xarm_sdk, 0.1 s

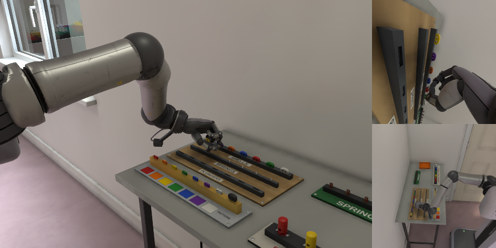R 598 -89 822, 15 -77 -61, 99 13 9, 0, tips 15 34 90, 17 44 92, 6 37 56, -8 35 50. Base. Camera 8 -771 1265, 54 75 -38, 80 -60 -5
arm.set_servo_cartesian([598.1, -89.2, 822.1, 172.0, 51.7, 91.1])
arm.set_gripper_position(0)
arm.move_thumb(14.6, 33.9, 90.4)
arm.move_index(16.6, 44.1, 91.8)
arm.move_middle(5.6, 36.7, 56.1)
arm.move_ring(-8.2, 34.8, 50.1)
base.move(0.0, 0.0, 0.0)

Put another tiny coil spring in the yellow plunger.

arm.set_servo_cartesian([571.6, -88.6, 836.2, 172.0, 51.7, 91.0])
arm.move_thumb(15.4, 36.2, 88.8)
arm.move_index(16.6, 41.8, 90.3)
arm.move_middle(5.6, 36.7, 56.2)
arm.move_ring(-8.2, 34.8, 50.0)
base.move(-0.1, -0.1, 0.0)
